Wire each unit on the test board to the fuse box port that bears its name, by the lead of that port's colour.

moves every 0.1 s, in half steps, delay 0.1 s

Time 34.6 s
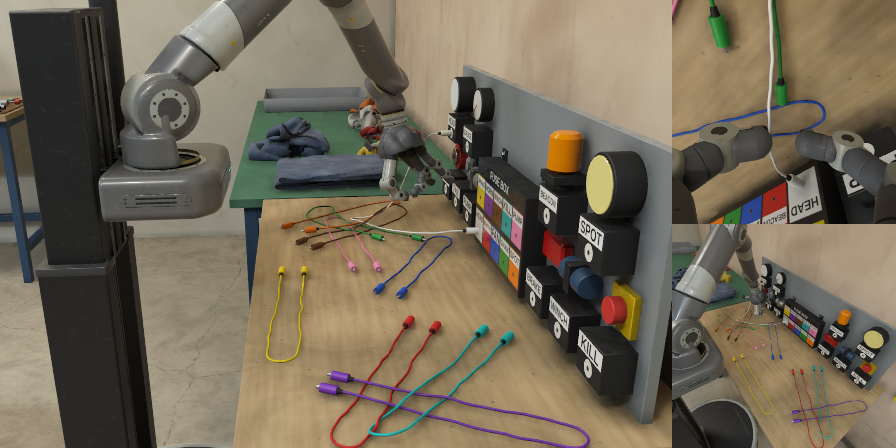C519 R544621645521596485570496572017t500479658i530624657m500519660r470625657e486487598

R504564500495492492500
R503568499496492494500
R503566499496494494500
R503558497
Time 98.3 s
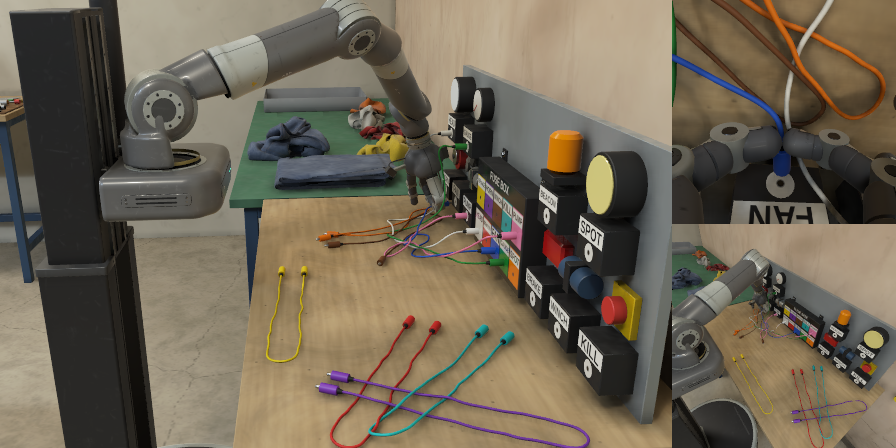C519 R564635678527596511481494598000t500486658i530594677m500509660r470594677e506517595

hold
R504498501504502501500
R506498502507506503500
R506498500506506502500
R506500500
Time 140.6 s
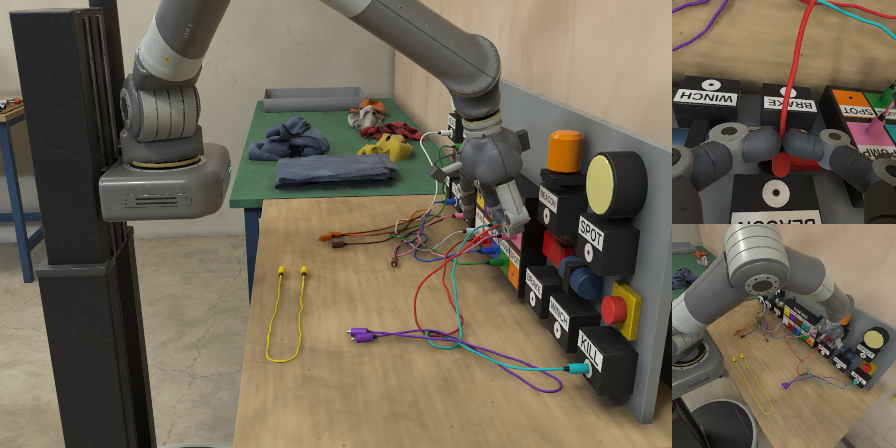C519 R571594521529594516481489598001t500486658i530595676m500509660r470595677e464483503

R527498502
R521500501
R518498504
R516492508497500501500
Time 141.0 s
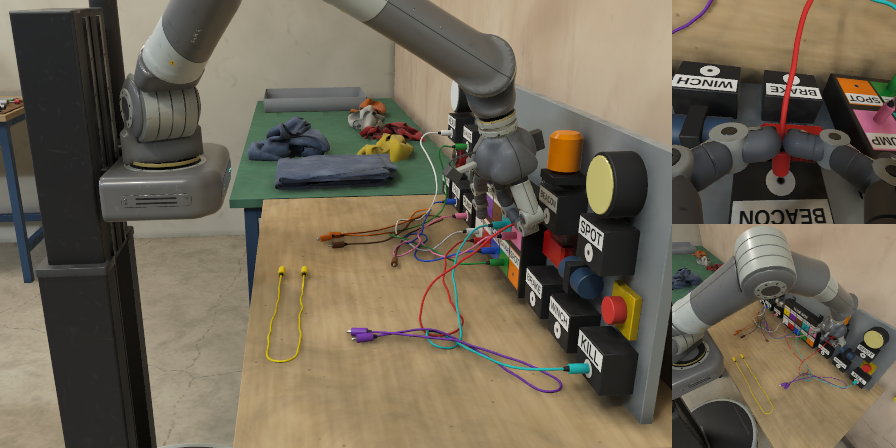C519 R576594521529594516481489598001t500486658i530595676m500510660r470595677e467485503

R517488511499500504500
R519490512499500504500t500506497m500491495
R524492511499500504500t500507496m500489494
R526494510t500508496m500488493
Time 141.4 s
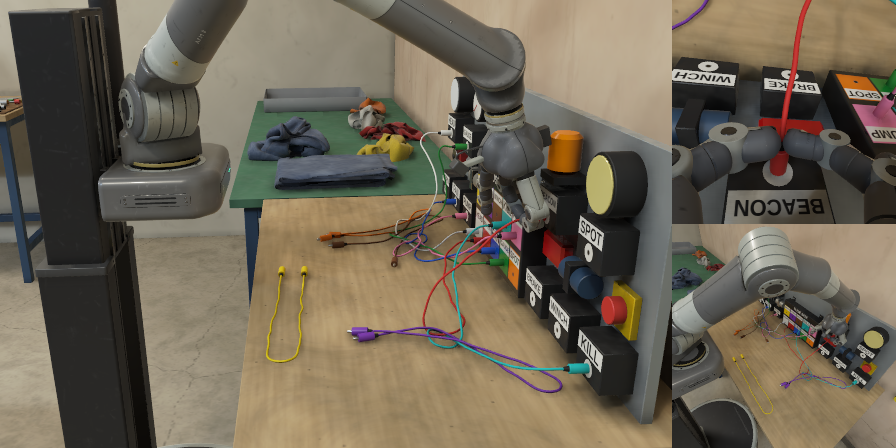C519 R578592522527595515482489598001t500485658i530595676m500509660r470595677e471485505

R527498508t500509495m500486492
R529498507t500510495m500485491
R528498506t500510494m500484490
R519498507499496497500m500484491
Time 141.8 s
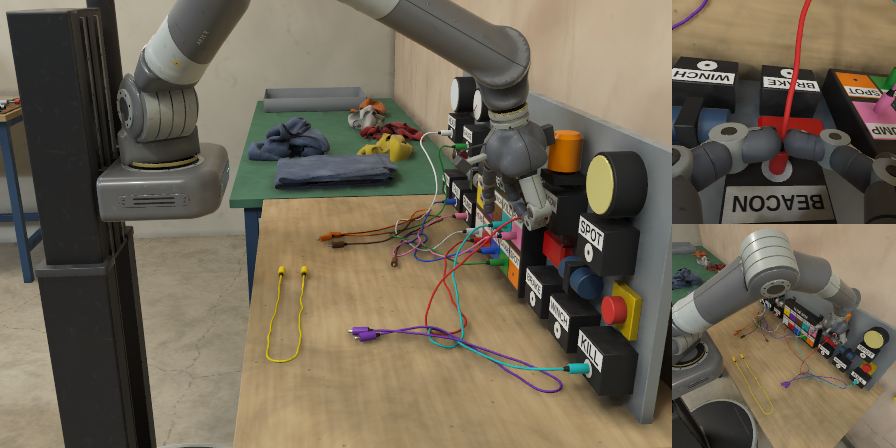C519 R578592522526595515483489598001t500486657i530595676m500510660r470595677e472486506

R511496506
R502498507
R496498505
R496498505
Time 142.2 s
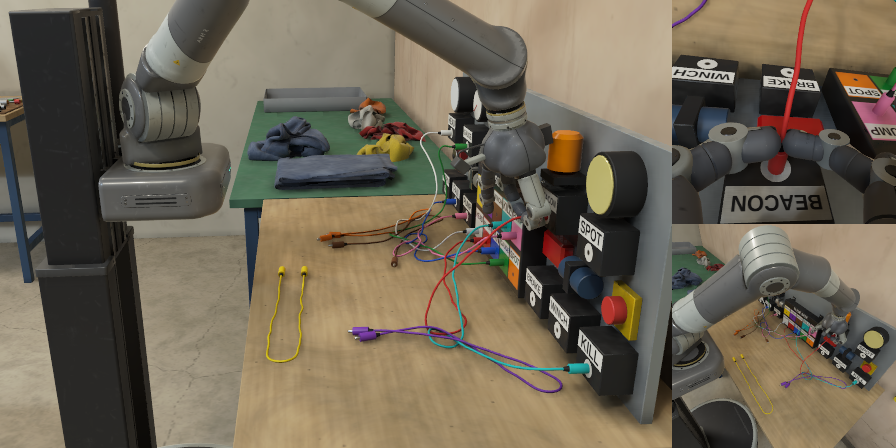C519 R578592523527595515482490598000t500485658i530595676m500509659r470595677e470485506

hold
hold
R496498505t500509495i500503499m500487492r500503498
Rt500503497i500514492m500496496r500514492
R494494504t500497499i500523486m500506499r500517491
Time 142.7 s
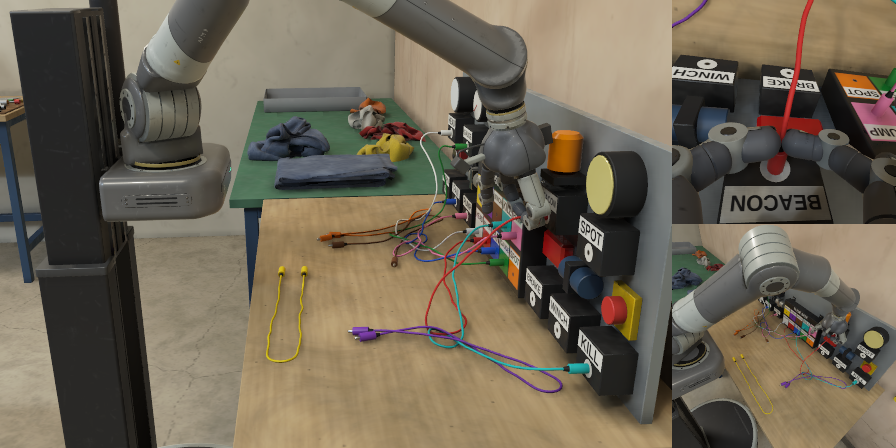C519 R578592523527595515482490598000t500485658i530596676m500509660r470595676e470485506

R492488503t500495500i500520487m500510501r500522486
R489474502t500495500i500516489m500510502r500518487
R484464503500500500500i500510492m500506501r500513490
R462470509500506500500t500498500i500506495m500502500e462470509
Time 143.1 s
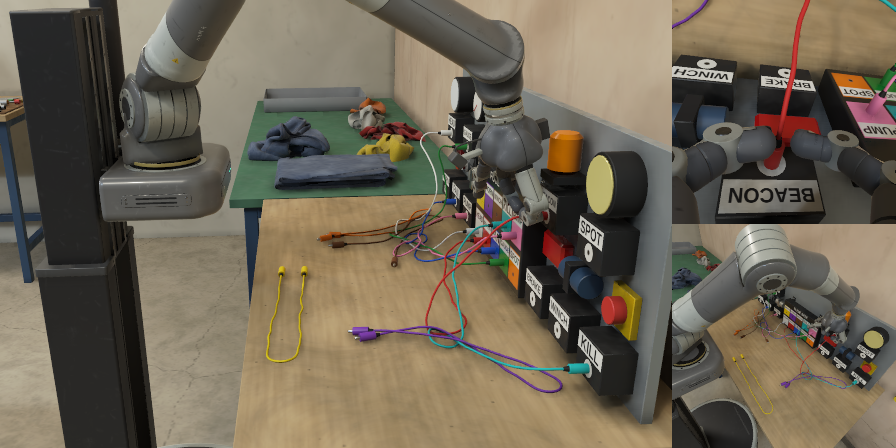C519 R576589523527595515481490598013t500481658i530619662m500517660r470618662e468483506

R441480520500516500500e447454521
R425492536500528500500
R419502551498536499500
R418512559498540499500
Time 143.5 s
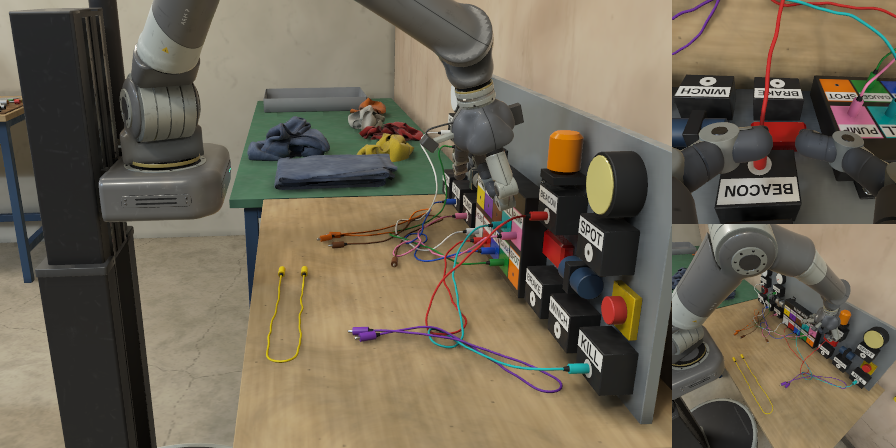C519 R563585529529595510497490599017t500479658i530624657m500519660r470624658e455469516

R418518559500540500500
R421520558500542500500
R424522559499542502500
R439522560499540502500
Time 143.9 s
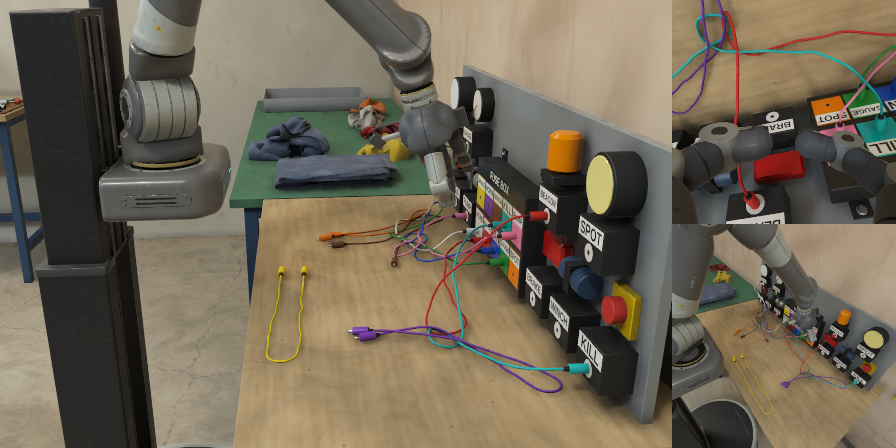C519 R547588540532595501524491597017t500479658i530625657m500519660r470623658e449460532

R455522556498536499500
R465522553498536499500
R469524554499536502500
R473524554499536502500
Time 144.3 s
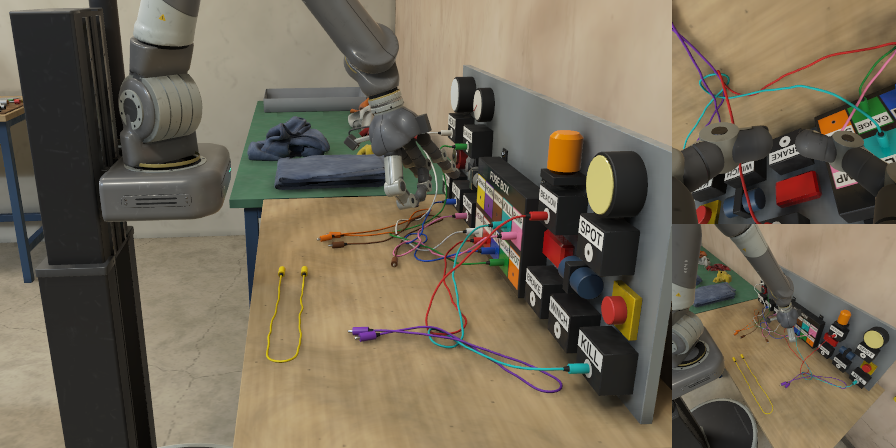C519 R535594554531595490554492584017t500479658i530625657m500519660r470623658e448456550

R474528557499538502500
R474530563500540500500
R476532568498544499500
R477536573497548501500
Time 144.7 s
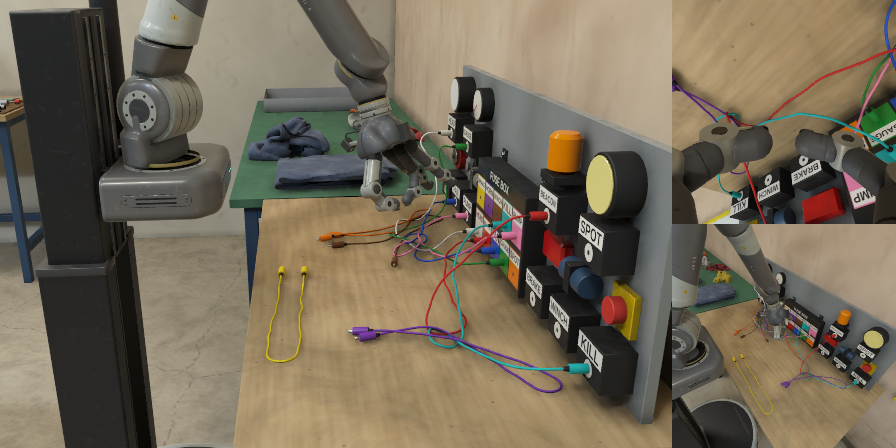C519 R530599565526595482573492568017t500479658i530625657m500519660r470623658e453457555

R482538577499550502500e570530531
R486542578499550502500e575536533
R489544579497548501500e574542541
R494544579498548499500e572548546
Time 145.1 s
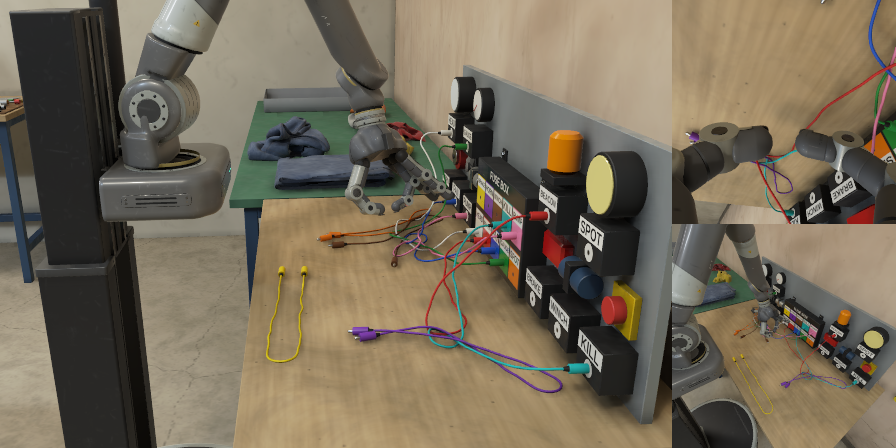C519 R525608581517595472593494536017t500479658i530625657m500519660r470623658e467463562

R499546577500548500500
R507546571499546502500
R517546564499540502500
R527542553502528501500
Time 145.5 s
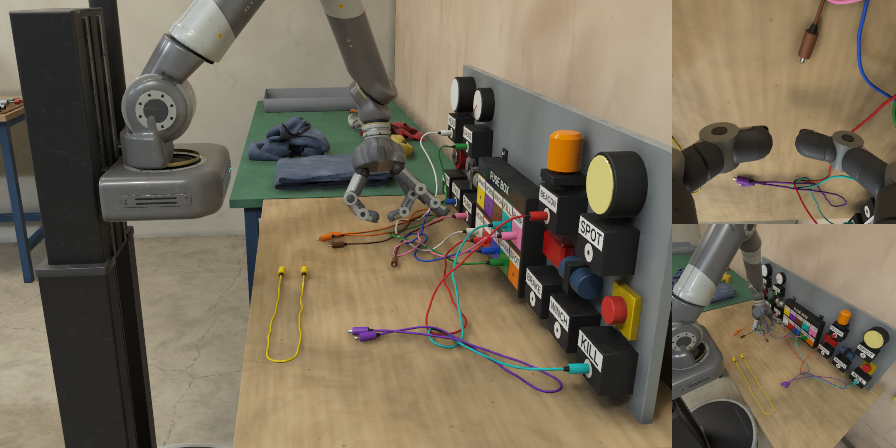C519 R525618597505594467600495500017t500479658i530625657m500519660r470623658e483475573

R532534535503518499500
R532524518
R526516510
hold
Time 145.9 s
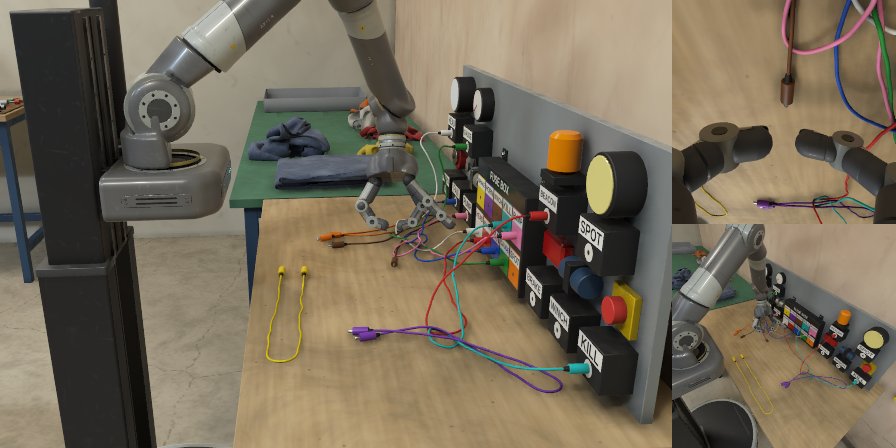C519 R532626606499594466599495485017t500479658i530625657m500519660r470623658e493486579

hold
R500500500
R500500500500500500500
hold
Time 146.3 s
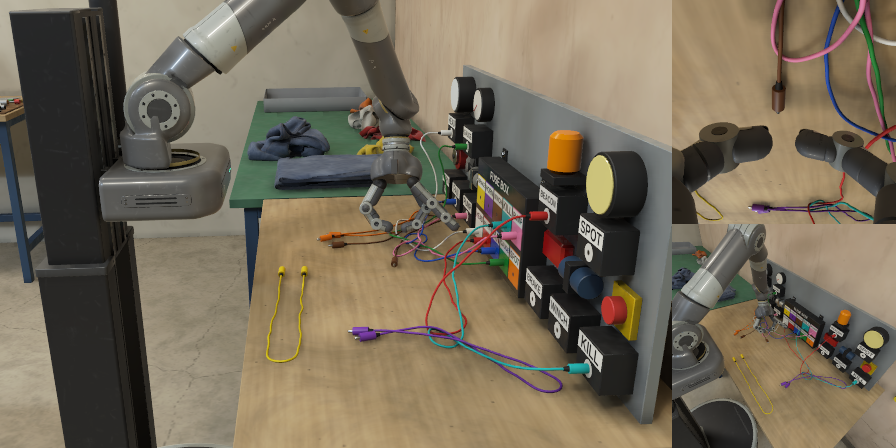C519 R533626607500594467599495485017t500479658i530625657m500519660r470623658e493486579

hold
R500516500
R499536502
R499550504
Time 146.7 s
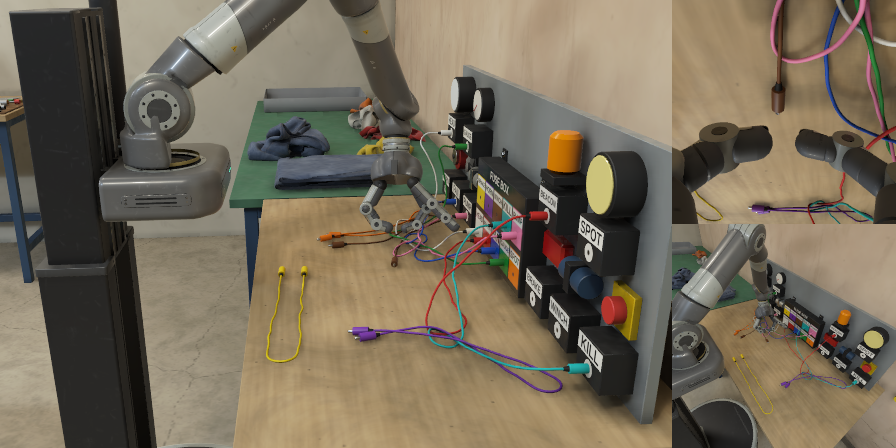C519 R533629607499594467599495485017t500479658i530625657m500519660r470623658e495488580

R499556504
R499550502
R501542498
R498530499r500502498
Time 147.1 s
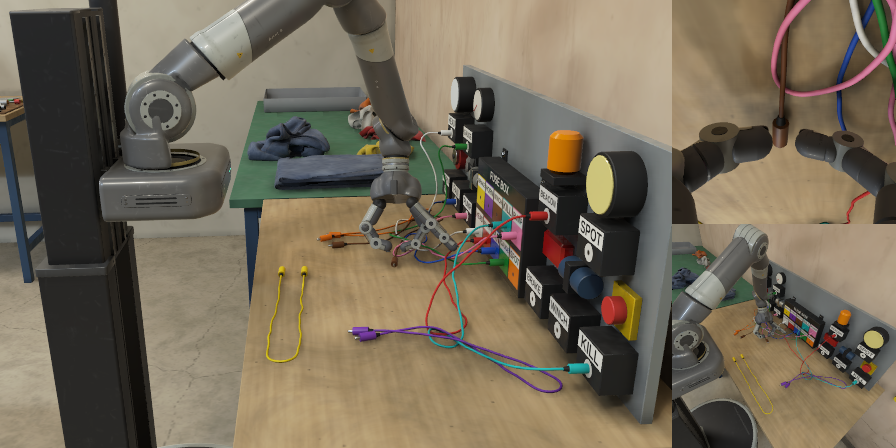C519 R533639607499594466599496485017t500479658i530625657m500519660r470623658e498494583

R498520499
Rr500501499e507508494
Rr500501499
hold
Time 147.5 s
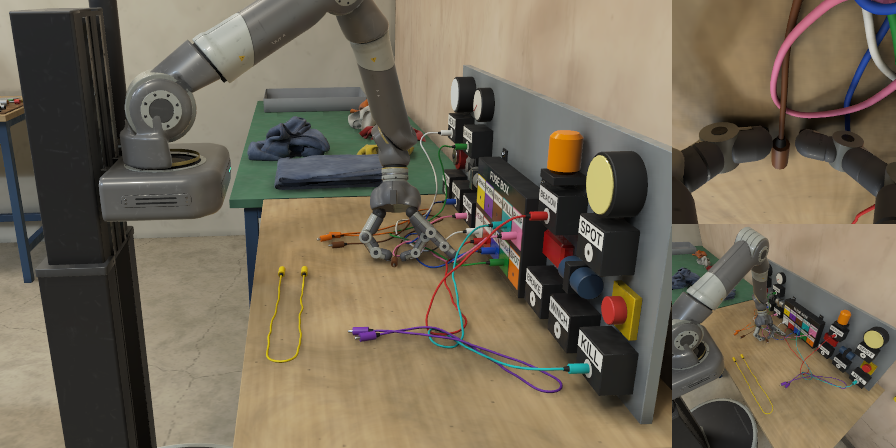C519 R533643607500594467599495485017t500479657i530625657m500519660r470626656e500497584

Rt500500501
Rt500504501m500496500r500499500
Rm500495500r500499501
Rt500504500m500495500
Rt500504500m500495500
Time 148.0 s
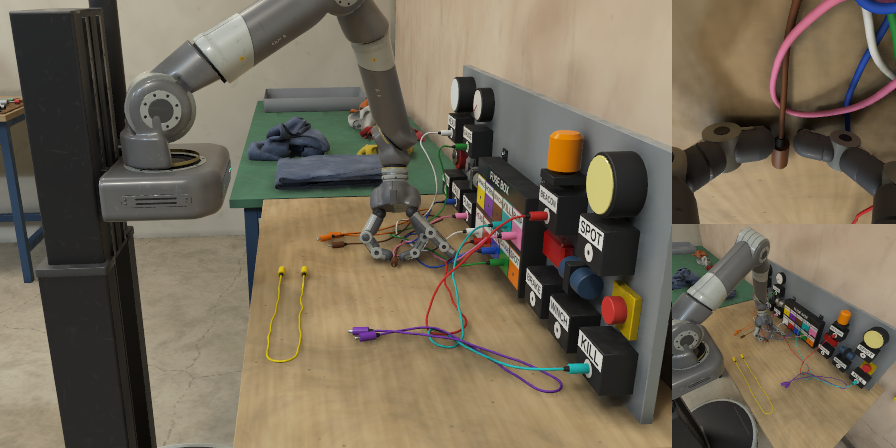C519 R533643607500594467599495485010t500482658i530625657m500515660r470625657e500497584

Rm500495500
Rt500499500m500499499
Rt500503498i500497502m500493496r500497503
Rt500507496i500494505m500487492r500493506
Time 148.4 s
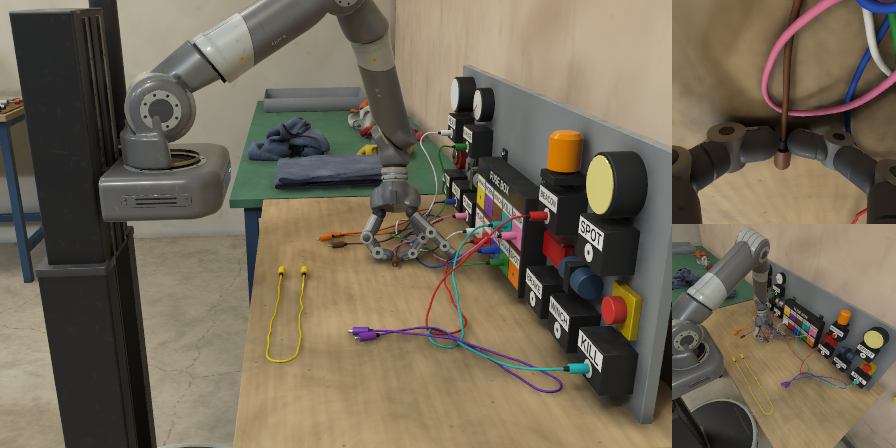C519 R532643607500594467599495485006t500484658i530625657m500513661r470626656e500497584

R498500499t500510495i500493506m500484491r500490508
R492486503i500492506
R486470510501498503500i500492506r500492506
R481450512502488501500t500507497i500492506m500488494r500492506
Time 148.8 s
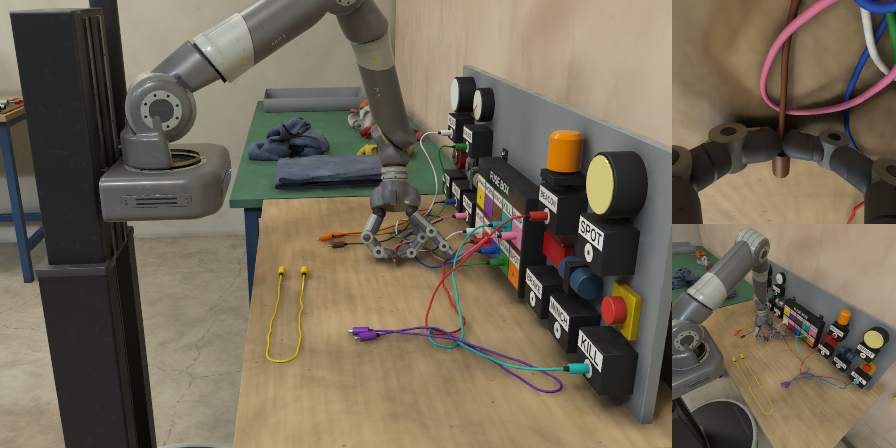C519 R532641608500594467599495486000t500485657i530617663m500509658r470619662e498495584

R475434510500478500500t500504498i500492505m500493497r500492506
R469430503500462500500t500504499i500492505m500494498r500492505
R470434495499450502500i500492505r500492505
R477442483499444502500t500505498i500492505m500492497r500492505
